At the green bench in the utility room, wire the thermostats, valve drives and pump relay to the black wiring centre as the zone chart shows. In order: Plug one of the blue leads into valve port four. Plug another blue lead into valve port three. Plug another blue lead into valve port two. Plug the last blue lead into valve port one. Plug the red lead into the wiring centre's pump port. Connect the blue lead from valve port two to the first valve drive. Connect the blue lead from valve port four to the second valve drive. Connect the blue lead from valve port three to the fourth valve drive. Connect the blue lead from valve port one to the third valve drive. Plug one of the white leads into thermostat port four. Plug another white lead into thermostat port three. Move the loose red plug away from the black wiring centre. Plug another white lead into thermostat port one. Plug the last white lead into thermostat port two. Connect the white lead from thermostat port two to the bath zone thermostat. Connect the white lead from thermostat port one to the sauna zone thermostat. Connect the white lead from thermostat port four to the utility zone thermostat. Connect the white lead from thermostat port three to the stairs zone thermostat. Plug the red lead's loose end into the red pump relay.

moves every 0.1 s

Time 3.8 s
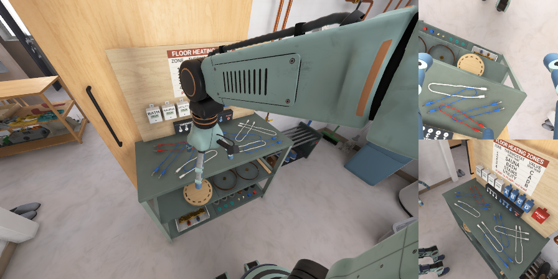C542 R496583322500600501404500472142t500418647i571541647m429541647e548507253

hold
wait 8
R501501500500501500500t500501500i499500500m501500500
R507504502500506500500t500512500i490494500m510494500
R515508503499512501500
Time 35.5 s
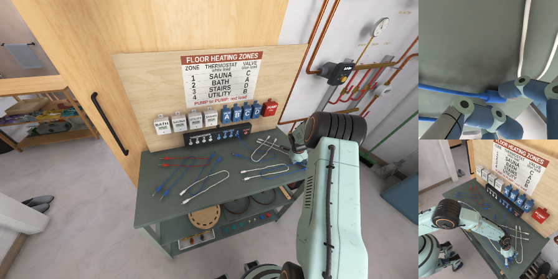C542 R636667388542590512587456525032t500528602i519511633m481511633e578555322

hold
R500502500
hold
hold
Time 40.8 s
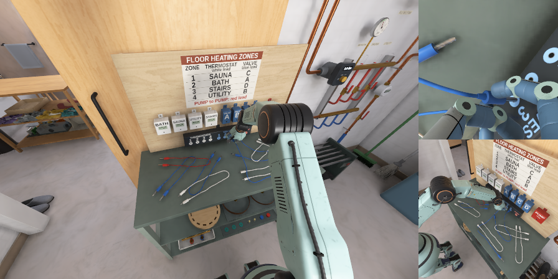C542 R540652422490593536475463589021t500528600i514505634m488504634e545549324

R499521503
R500512501
hold
R500500499
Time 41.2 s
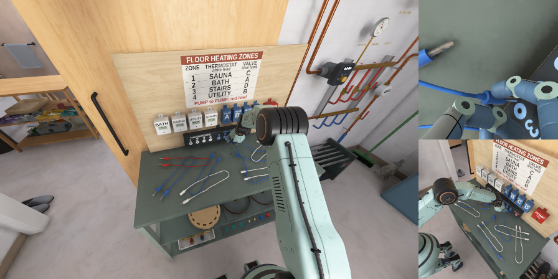C542 R539657423490593536475462589021t500528600i514505634m488504634e545553326

hold
hold
hold
R502499503501500500500
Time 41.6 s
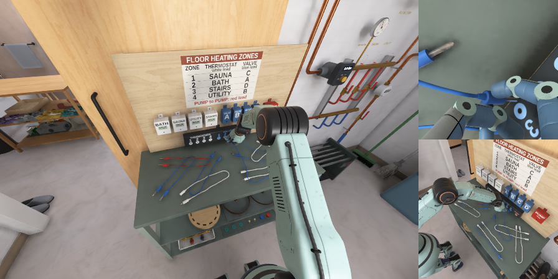C542 R539657423490592537475462589021t500528600i514505634m488504634e545552326

R505499506503499501500
R506499507504499501500
R505499507504500501500
R503499507503500501500
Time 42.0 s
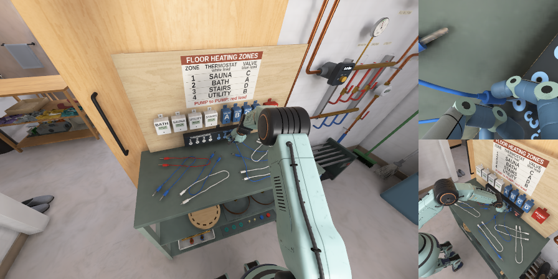C542 R542656426488590541475457587021t500528600i514505634m488504634e547553327

R501499506502500501500
R500499506
R499499506
R498500505
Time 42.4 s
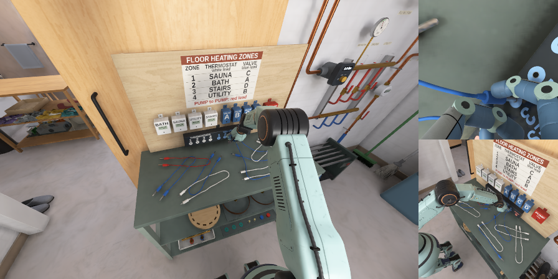C542 R542656428488590542475456586021t500528600i514504634m488504634e547554327

R497501505
R498501504
R499501504
R500500506
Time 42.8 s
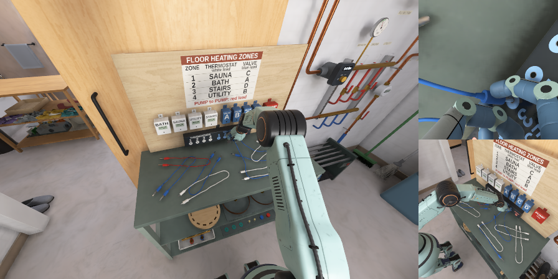C542 R541656430488590542475456586020t500528600i514503634m488502633e547556329

R500499507
R499499507
R497499506
R496500506
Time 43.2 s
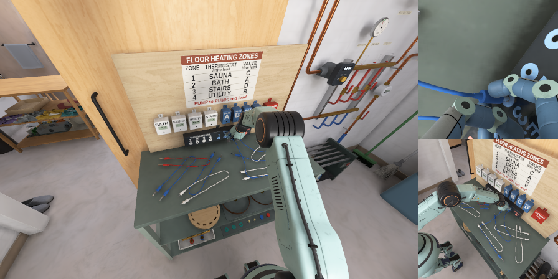C542 R540656432488590542475456586020t500528600i514501633m488502633e547558329

R497502505
R498501506
R499500507
hold
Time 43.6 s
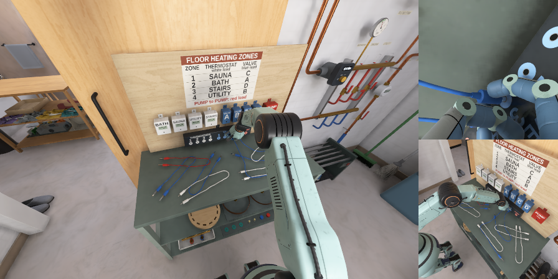C542 R540656433488590542475456586020t500528600i514500632m488500632e546559330

hold
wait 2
Ri506504498m493504500
Rt500500501i511512508m489511508
Ri509516507m490514507
